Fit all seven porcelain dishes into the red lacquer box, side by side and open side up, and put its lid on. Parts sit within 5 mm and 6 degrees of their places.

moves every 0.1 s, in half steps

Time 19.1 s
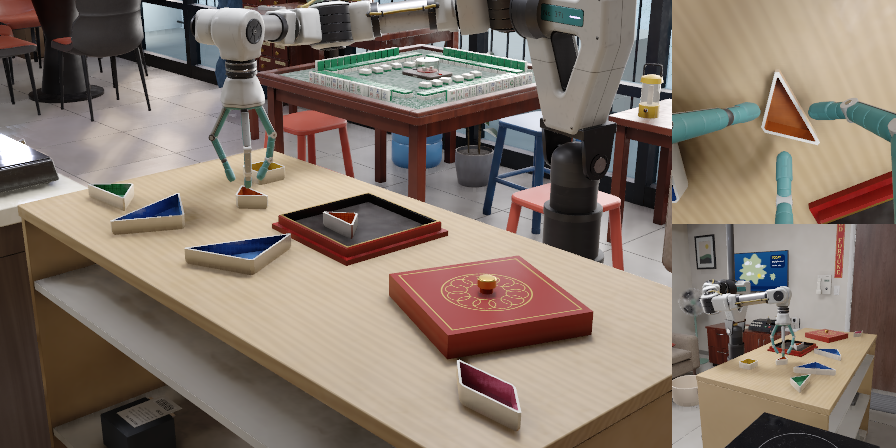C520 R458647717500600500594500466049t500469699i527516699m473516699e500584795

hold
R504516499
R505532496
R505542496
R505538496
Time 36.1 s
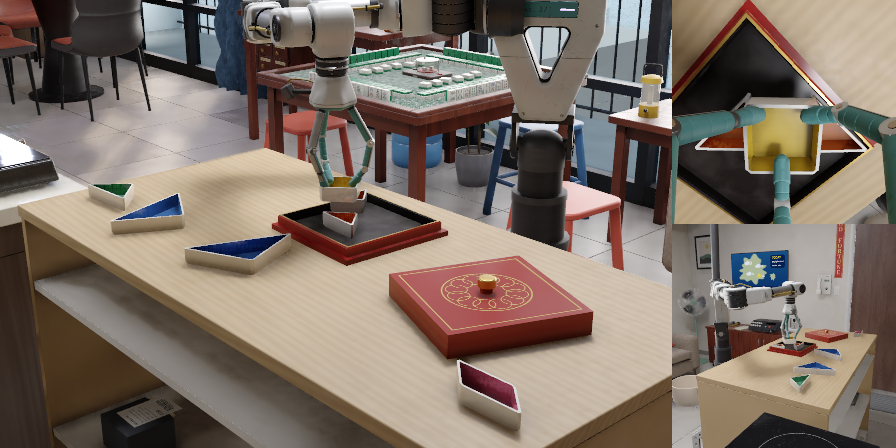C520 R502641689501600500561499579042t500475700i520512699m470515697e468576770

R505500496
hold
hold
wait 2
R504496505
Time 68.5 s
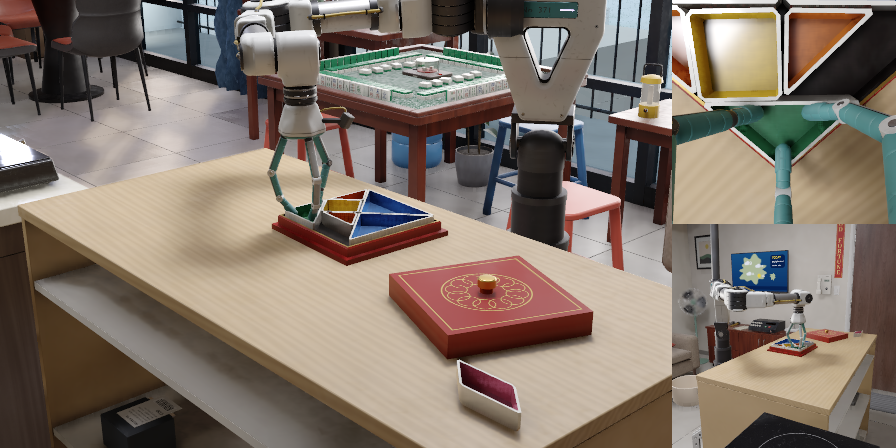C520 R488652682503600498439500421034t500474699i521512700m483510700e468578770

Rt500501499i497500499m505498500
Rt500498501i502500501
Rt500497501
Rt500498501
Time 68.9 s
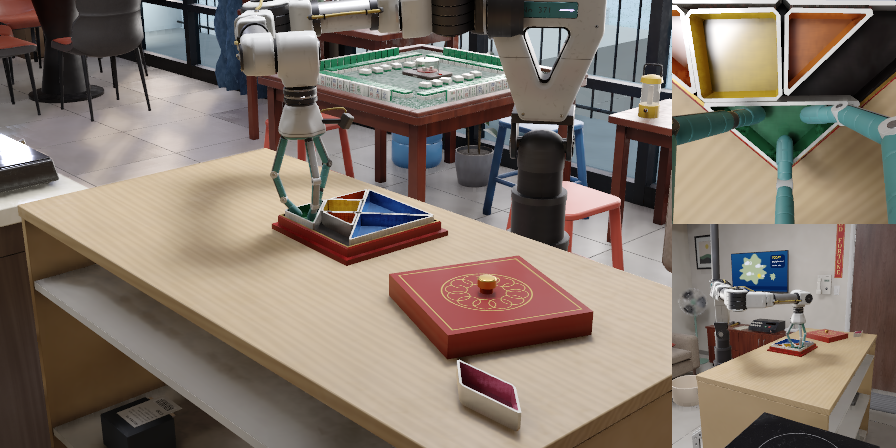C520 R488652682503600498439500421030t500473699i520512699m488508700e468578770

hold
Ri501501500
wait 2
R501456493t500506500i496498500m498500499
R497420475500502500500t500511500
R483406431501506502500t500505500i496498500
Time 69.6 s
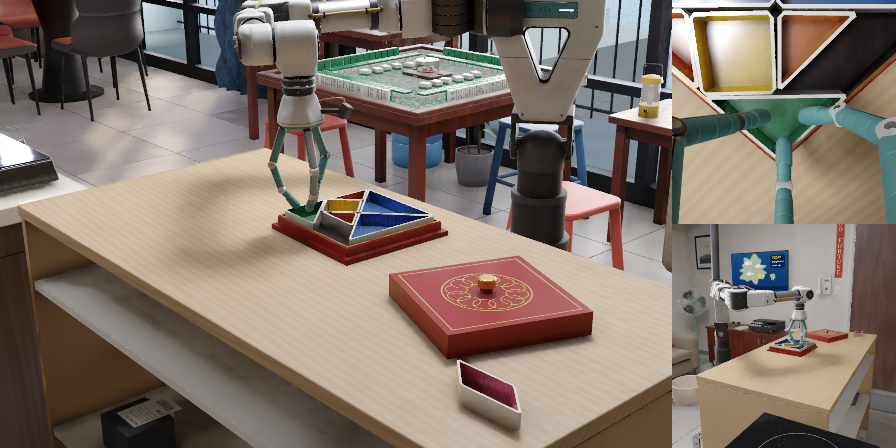C520 R488645680503600498438500422024t500482700i518510699m486508699e468578769

R469422385501510502500t500505500i496498500
R458452347503514503500t500501500i499499500m502499500
R453474327503518503500t500508498i492495497m509495497e548492334
R453488323501518504500t500501500i499499500m500501500
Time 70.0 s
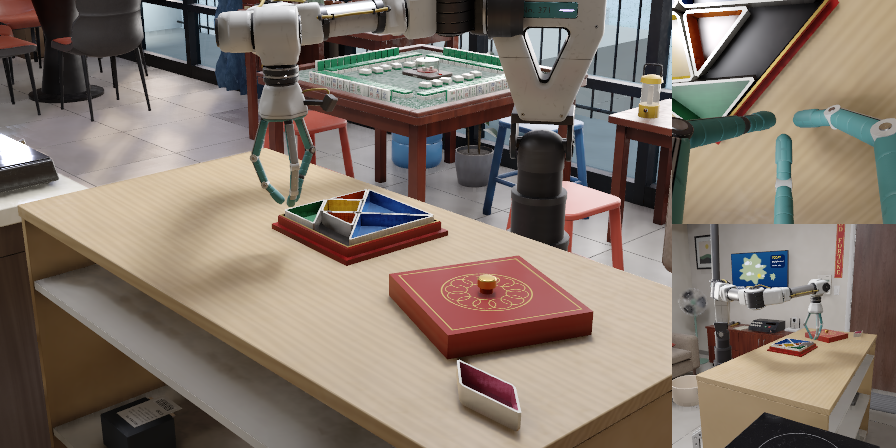C520 R481637655502600500432501427012t500487698i512507698m491505698e473577748

R453494327500516504500i500500501m497502501
R457496343500512504500i502501502
R463498369500510504500
R475496415
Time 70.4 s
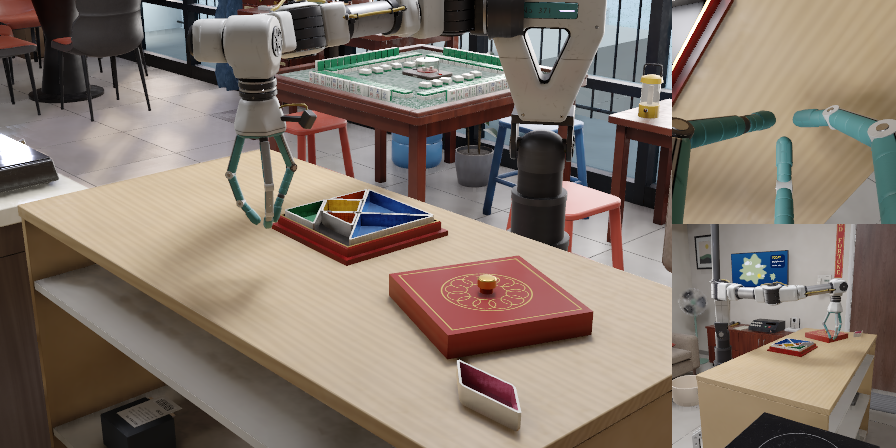C520 R473637630502600501427502432018t500485699i514508700m487508700e486574721

R488496460
R496496489
hold
R501498502499500503500
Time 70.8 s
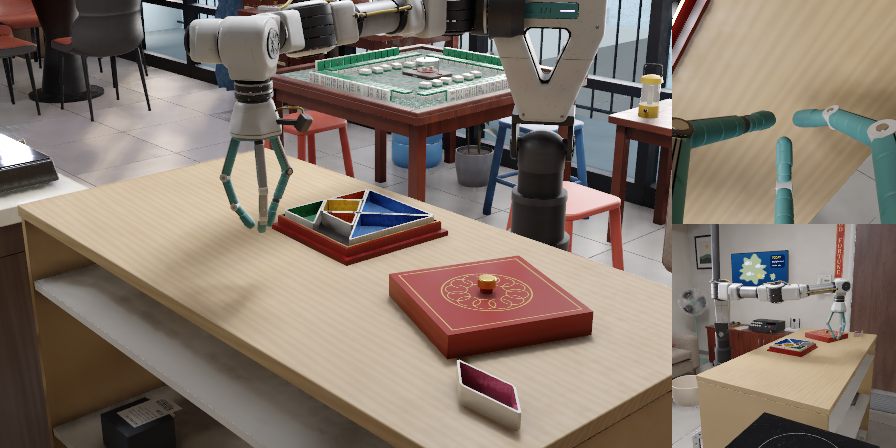C520 R472637627501600500426500432018t500485699i514508700m487508700e491572715

hold
B501502500
B504506500
B509512500
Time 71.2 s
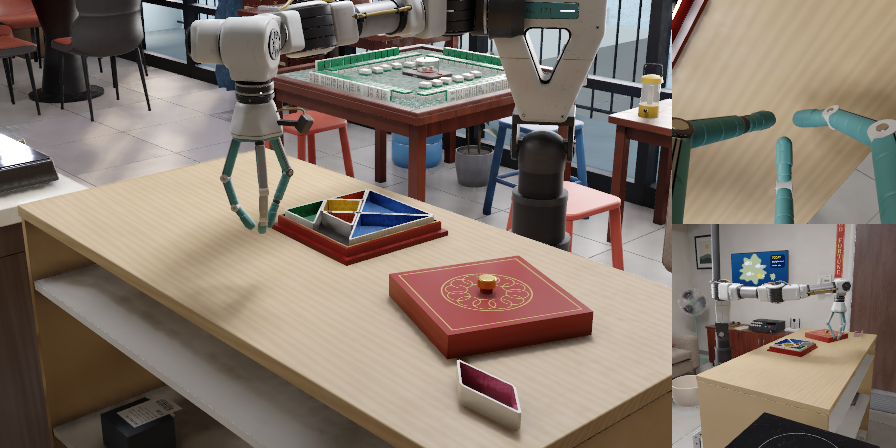C520 R473637626500600500426500432018t500485699i514508700m487508700e492572714

B515520500
B520527499
B524532499
B528537499
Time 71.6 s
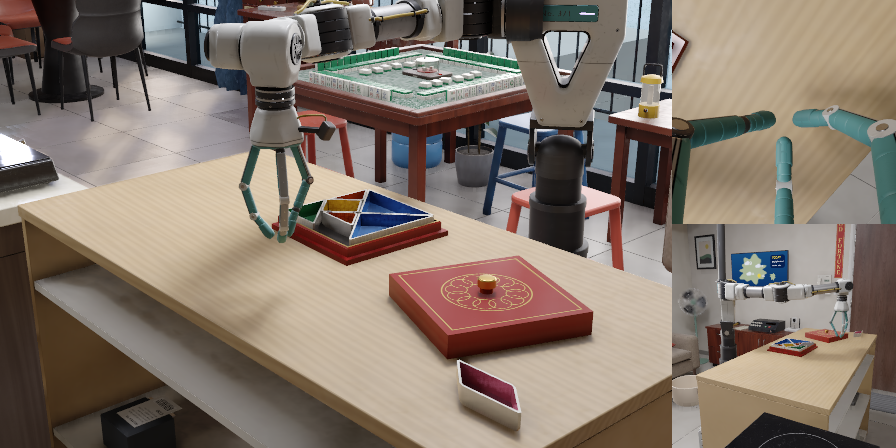C520 R483637614500600500427500432018t500485699i514508700m487508700e500572704

B531541499
B534546499
B537549500
B540553500
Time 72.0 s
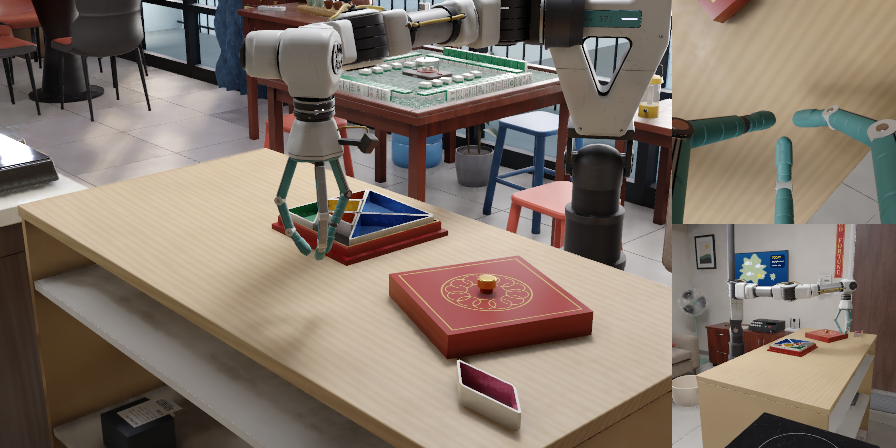C520 R498637595500600500426500432018t500485699i514508700m487508700e515572685

B542555499
B543557499
B543557499
R501498504 B543557499
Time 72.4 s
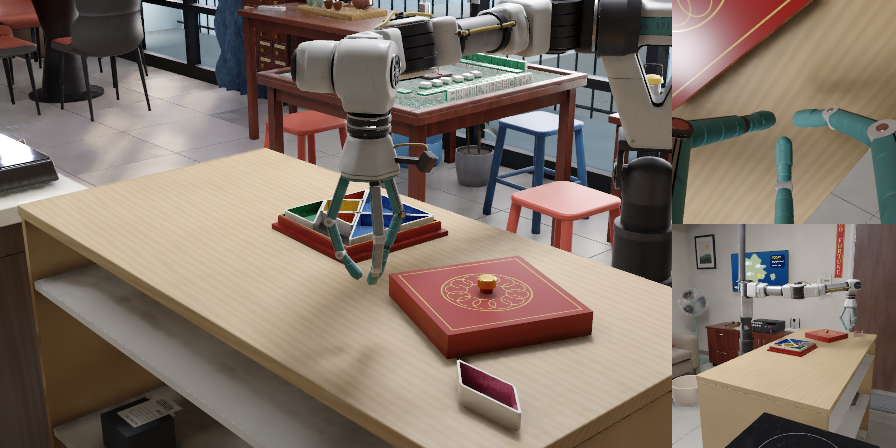C520 R517637571500600500426500433018t500485699i514508700m487508700e534572662

B542556499
B541554499
B539552500
B537549500
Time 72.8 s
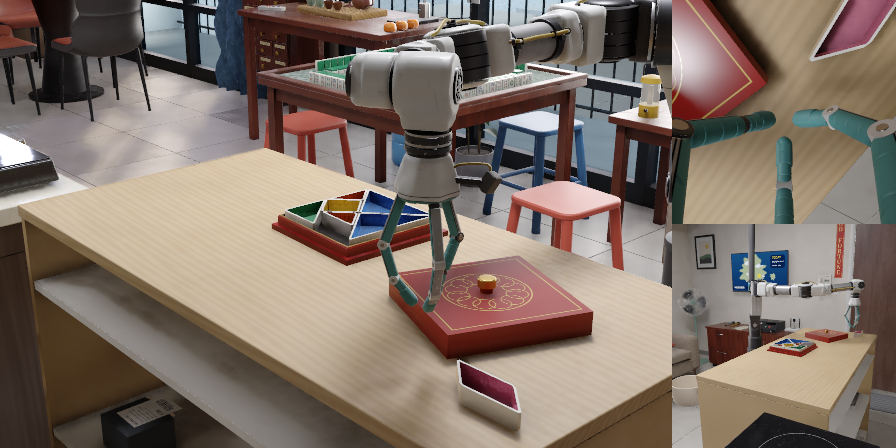C520 R535637549500600500426500433018t500485699i514508700m487508700e552573640

B534546499
B531541499
B527536500
B523530500
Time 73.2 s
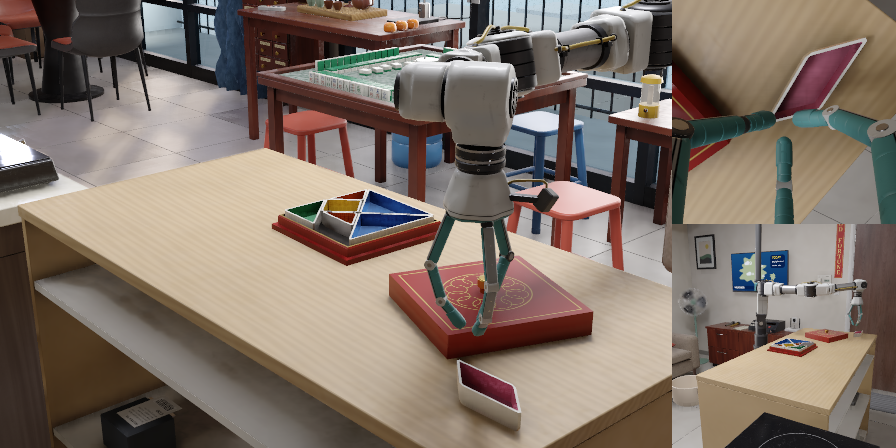C520 R549637533500600500426500433018t500485699i514508700m487508700e566573622

B518524499
B514518499
B509511500
B504505500
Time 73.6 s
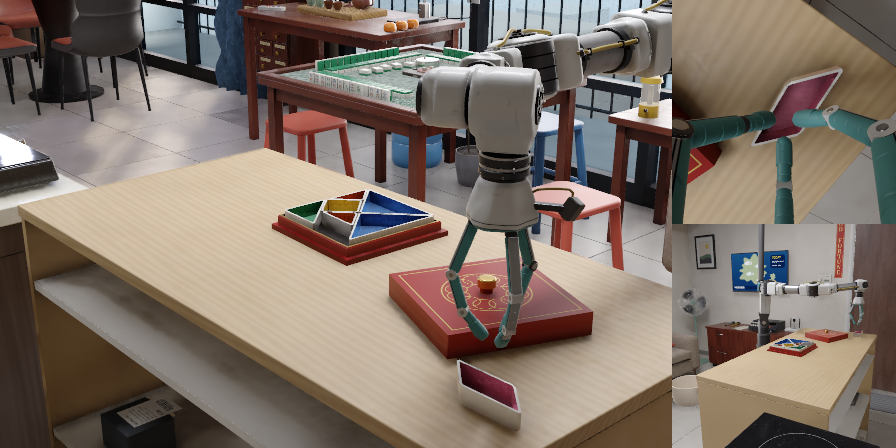C520 R553637526500600500426500433018t500485699i514508700m487508700e573573615

hold
hold
hold
hold
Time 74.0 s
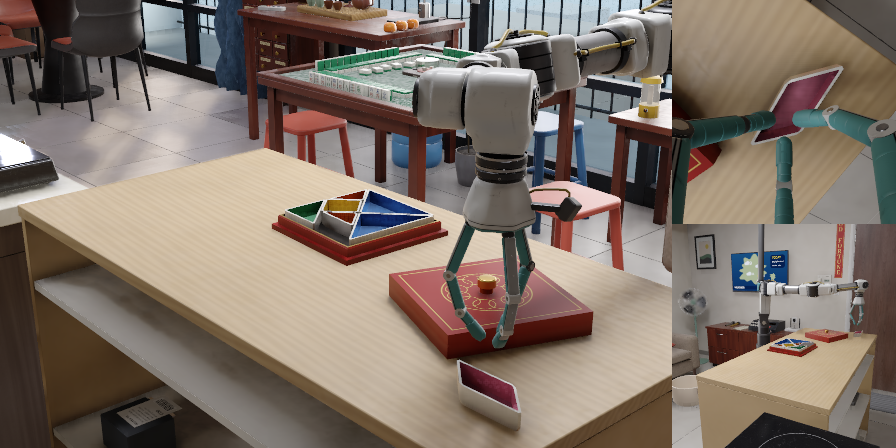C520 R553637527500600500426500433018t500485699i514508700m487508700e573573614

hold
hold
hold
hold
R509524505
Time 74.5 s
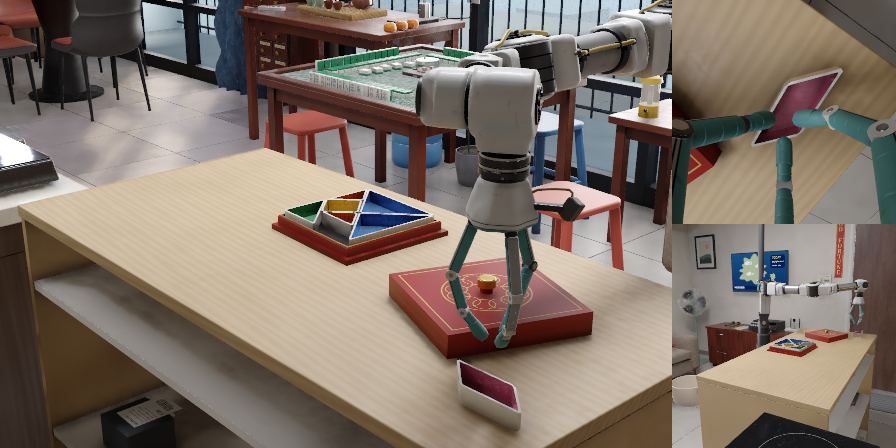C520 R553637526500600500426500433018t500485699i514508700m487508700e573573614

R512550508
R513570510
R512572508
R511564506
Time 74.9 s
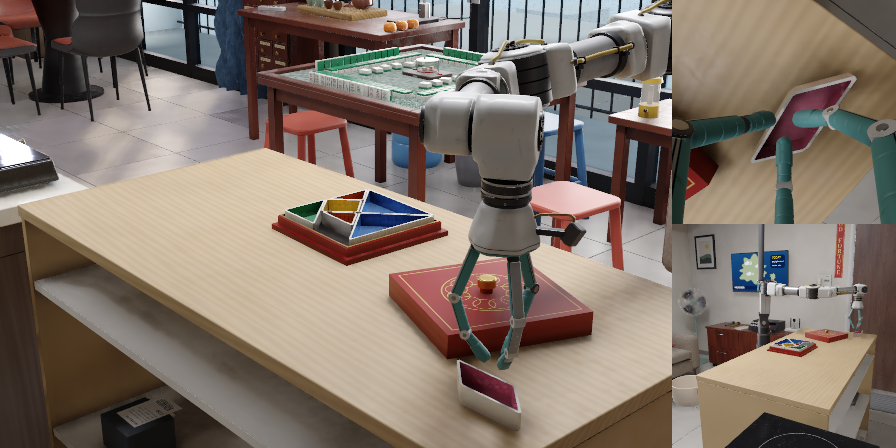C520 R555647527500600500426500433018t500485699i514508700m487508700e572577616

R508550503
R505530502
R503514503
hold
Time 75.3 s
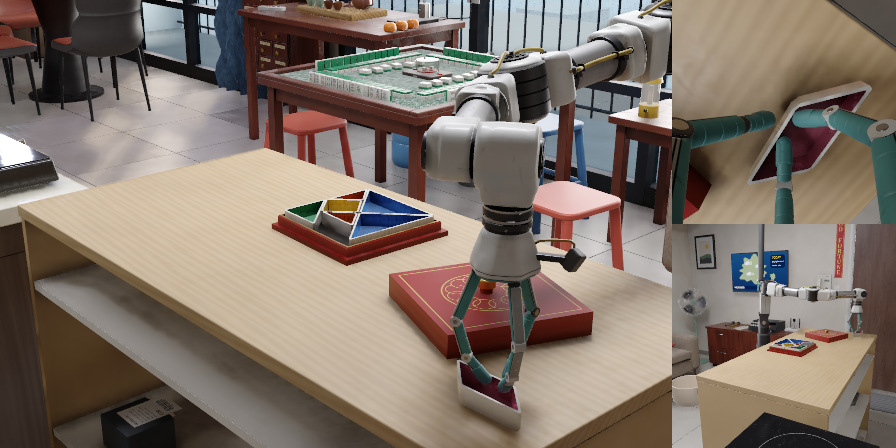C520 R555654527500600500426500433018t500485699i514508700m487508700e572581616

R503498503
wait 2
Rt500505500i495497500m505497500
hold
Rt500505500i495497500m505497500
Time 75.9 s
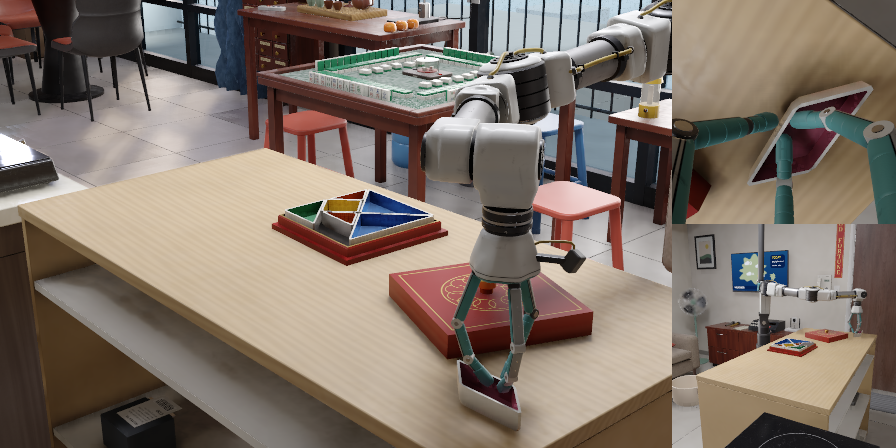C520 R555654528500600500426500433010t500489699i510506700m490506700e572581616

Rt500505500i495497500m505497500
Rt500505500i495497500m505497500
Rt500500499i499499500m505497500
Rt500509496i489493495m510493495
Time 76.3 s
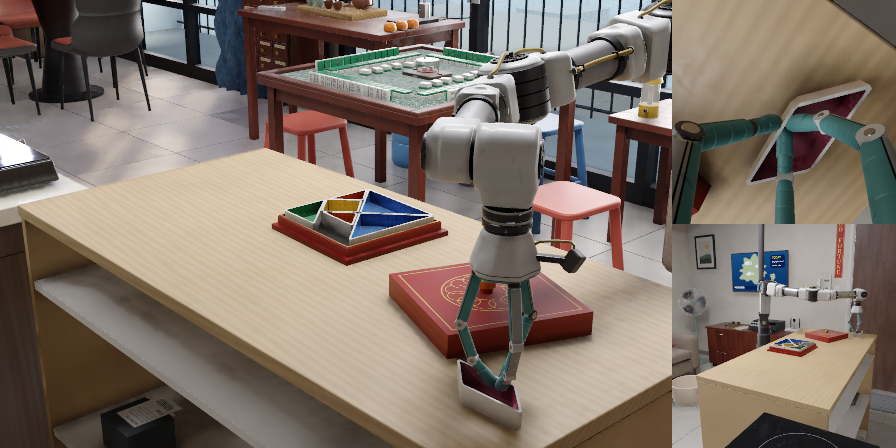C520 R555654528500600500426500433003t500491700i507505701m494504701e572581616

Rt500525489i470482483m528482483
Rt500539480i454473468m543474469
Rt500542477i451471464m546471465
R503478503t500540478m547471464
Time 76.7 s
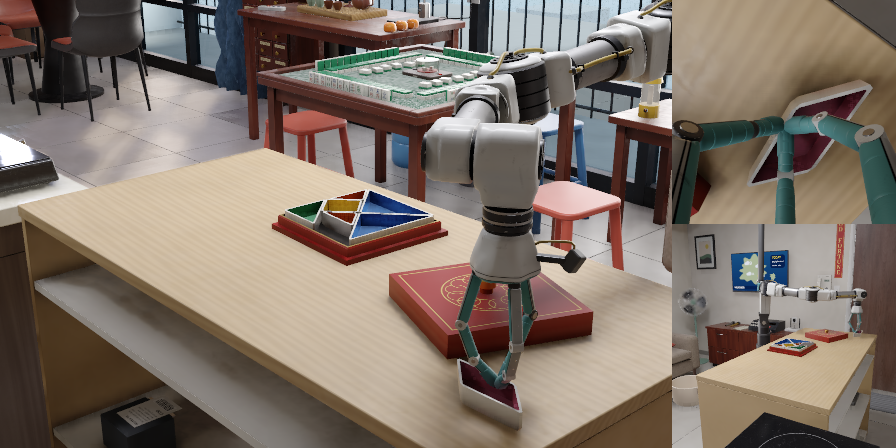C520 R555654528500600500426500433000t500494698i504503699m497504699e572581616

R501444504500502500500t500539479
R495408519500516500500m546471465
R483382548502540499500i452471464
R465390589502566499500
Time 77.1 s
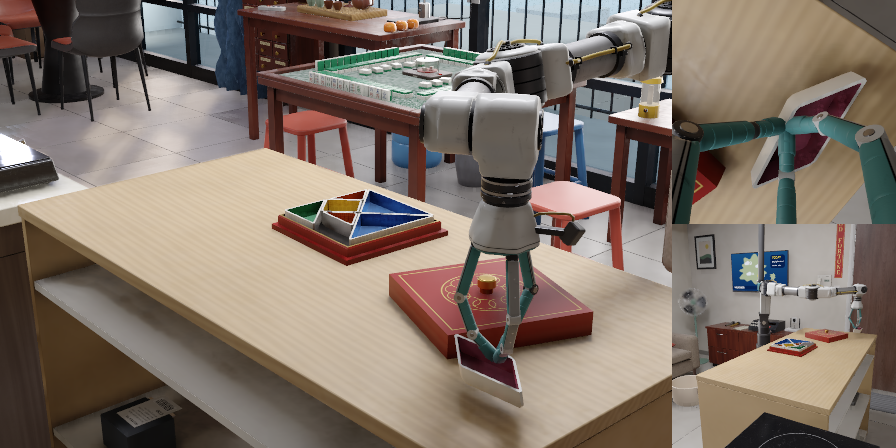C520 R554643530500600500421500439000t500495697i504504699m498504699e570576619

R447424627503586497500t500537480
R437462650503598497500
R432484659506606498500
R434494658506610498500
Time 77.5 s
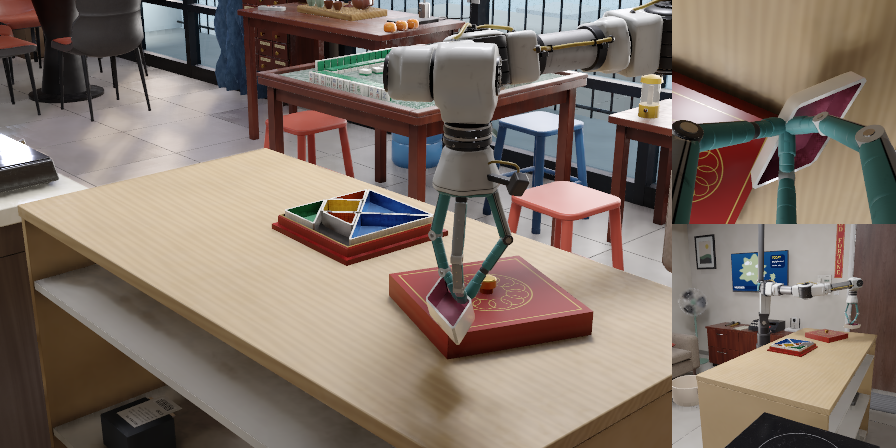C520 R544634551501600501401502486000t500495697i504504699m498505699e558574638

R437494654506614498500
R437496650506614500500
R440496647506614500500
R441496642509614501500
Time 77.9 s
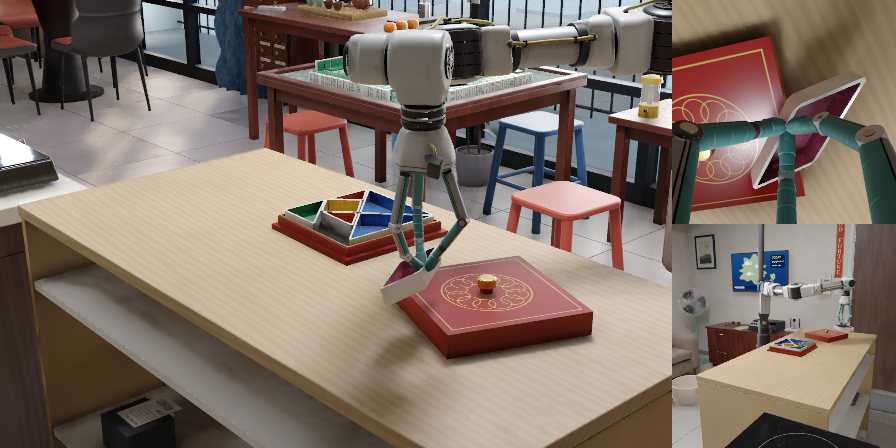C520 R533634576503600502412502547000t500495697i504504699m498505699e552575660

R441496642509614501500
R441494642509614501500
R441496642509614501500
R439496645509614501500
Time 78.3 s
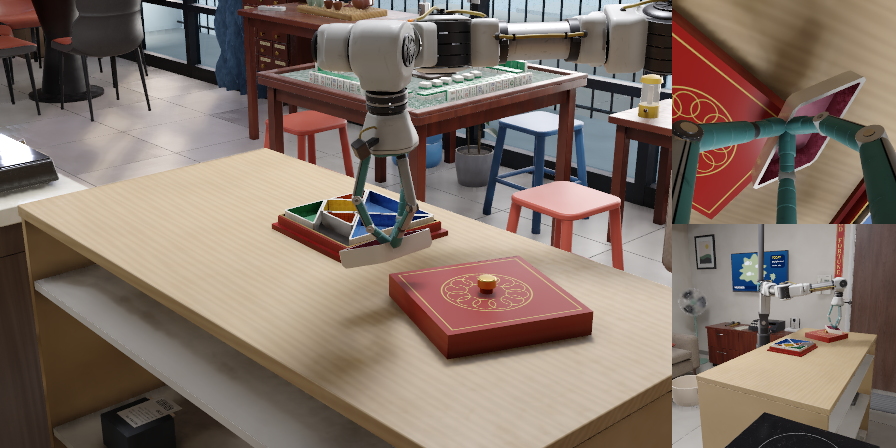C520 R523633599505600504458499591000t500496697i504504699m498505699e551573679

R440496647512614502500
R437496650512614502500
R435494655512614504500
R431496661512610504500
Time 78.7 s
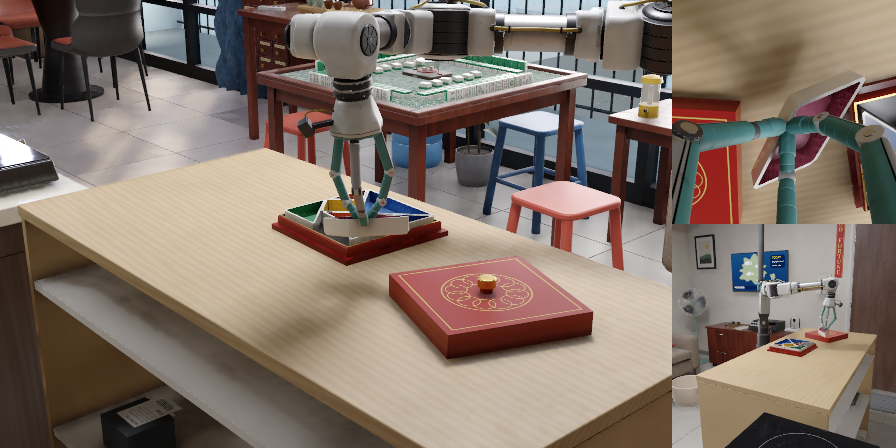C520 R513634623508600506520493598000t500496697i504504699m498505699e553570696

R430496664512604504500e520488578
R434502658512594504500
R439510645510580504500
R454524617508560503500
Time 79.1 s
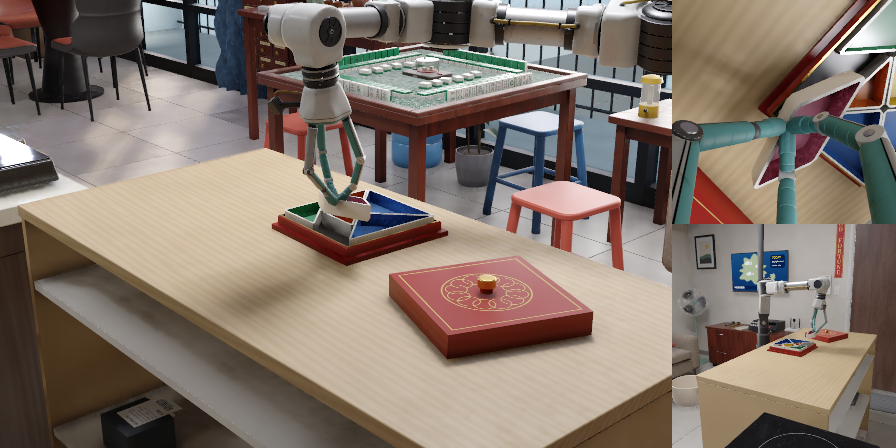C520 R501634648510599507568488572000t500496697i504504699m498505699e556568709

R469538579505536502500
R486538545
hold
R500510506
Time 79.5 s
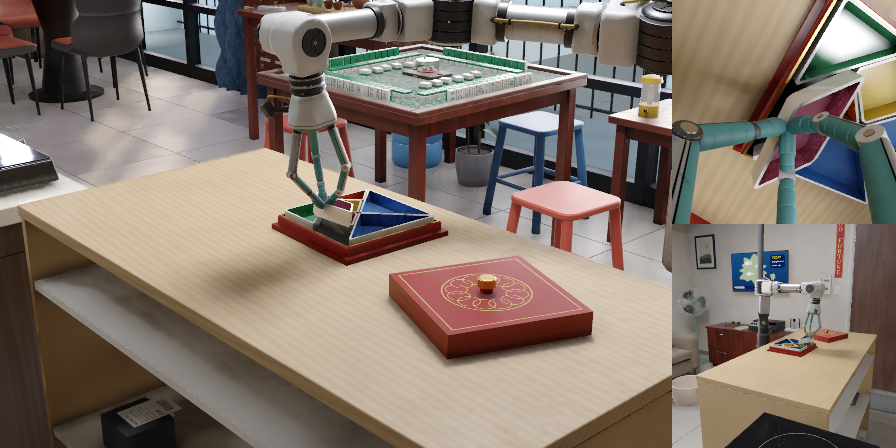C520 R497640658510599508579487560000t500496697i504504699m498505699e558567713

R503500503
hold
hold
R499506496511510489500
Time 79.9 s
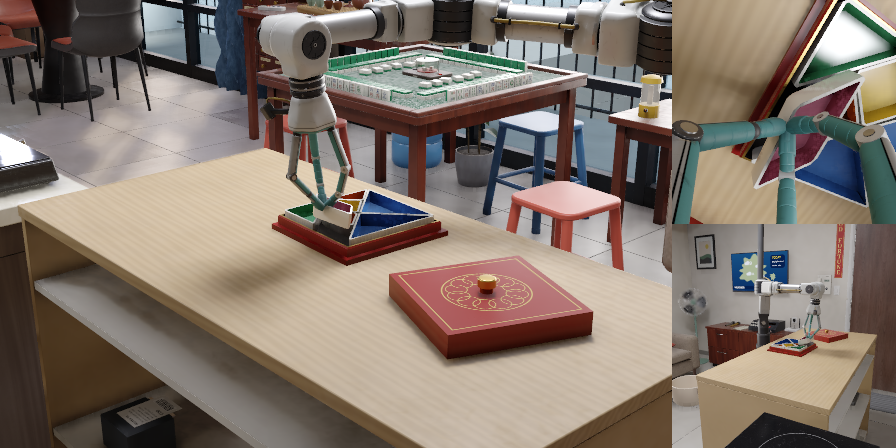C520 R497641659510599508579487560000t500496697i504504699m498505699e558567713

R495516493521518477500
R496516491521518477500
R499510492
hold
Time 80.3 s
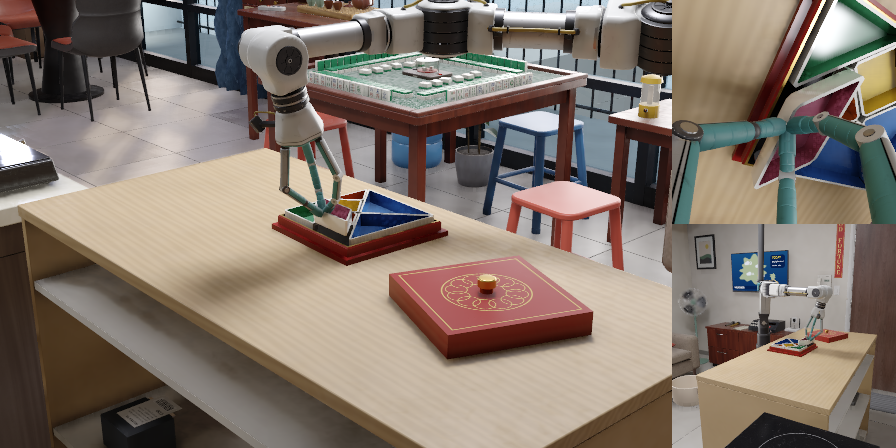C520 R496643658522596516582473551000t500496697i504504699m498505699e554570701

hold
hold
hold
hold
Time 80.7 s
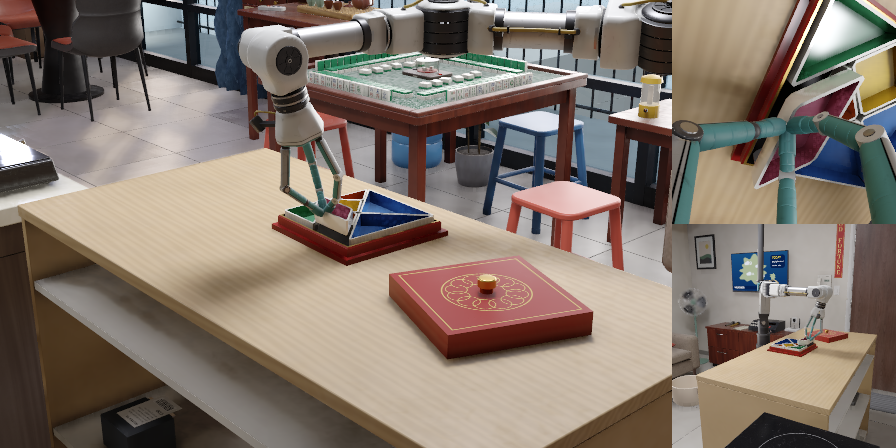C520 R497643658522596516582472551000t500496697i504504699m498505699e554570700

R503498503501502497500
R503502503
R503510501501502497500
R503518501
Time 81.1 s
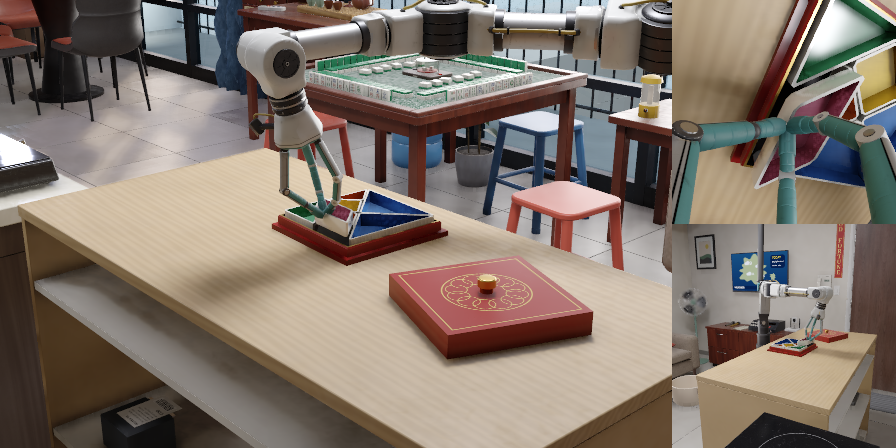C520 R497644658524596517582471550000t500496697i504504699m498505699e553570699

R503526503
R504530505
R504528505
R504522505
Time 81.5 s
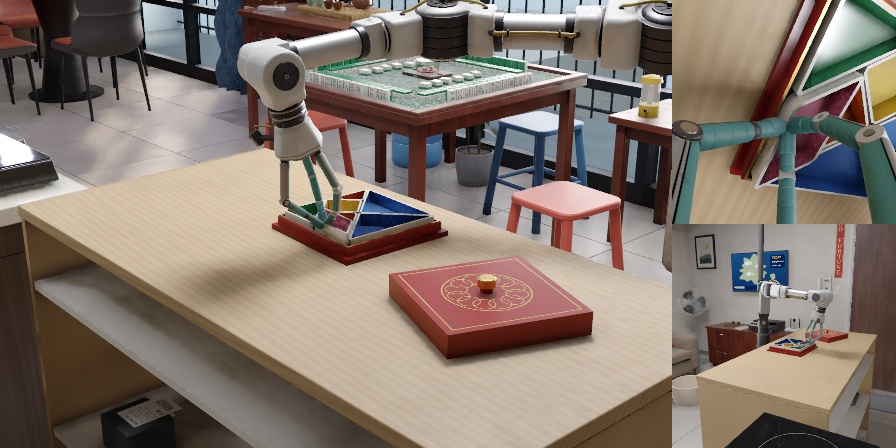C520 R497650659524596517582471550000t500496697i504504699m498505699e553571699

R503514503
R503508503
R503504501
hold
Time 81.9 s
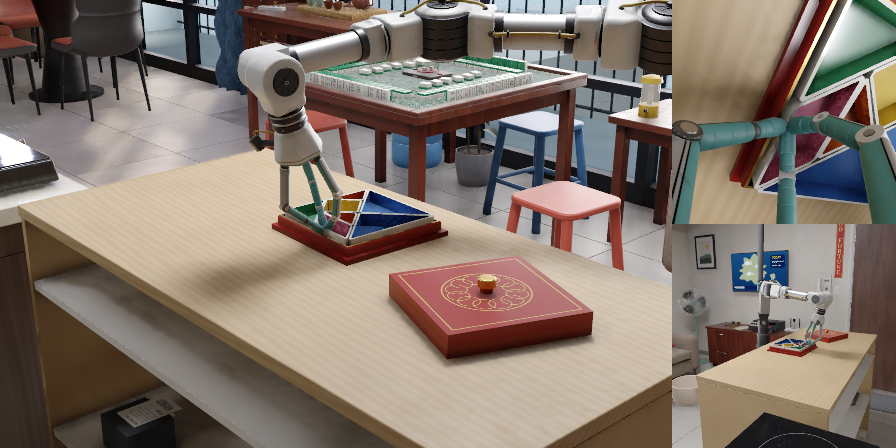C520 R496652659524596517582471550000t500496697i504504699m498505699e553571699

R504498500
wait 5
R505496502
hold
hold
hold
Rt500528487i462477476m536476476
R505494502t500510496i486492494m513491494
R505492502t500499500i501500500m499500500
